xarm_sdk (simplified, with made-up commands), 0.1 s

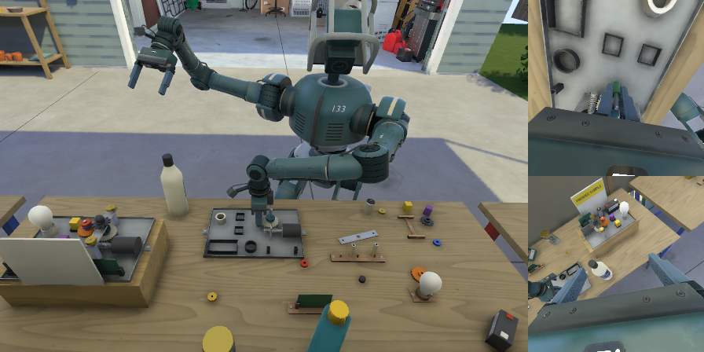R 426 -467 408, 72 7 -69, 10 -100 0, 110. L 429 -59 45, 0 0 -100, -86 -51 0, 13. Base. Camera 1009 275 743, -69 -38 -61, -49 87 2
right.set_servo_cartesian([425.9, -467.3, 407.6, -179.7, -46.7, 5.3])
right.set_gripper_position(850)
left.set_servo_cartesian([429.4, -58.7, 44.7, 179.9, 0.0, -59.4])
left.set_gripper_position(98)
base.move(0.0, 0.0, 0.0)

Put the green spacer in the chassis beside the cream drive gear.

right.set_servo_cartesian([425.8, -467.4, 407.6, -179.7, -46.7, 5.3])
left.set_servo_cartesian([430.2, -58.5, 37.4, 180.0, -0.1, -59.4])
left.set_gripper_position(214)
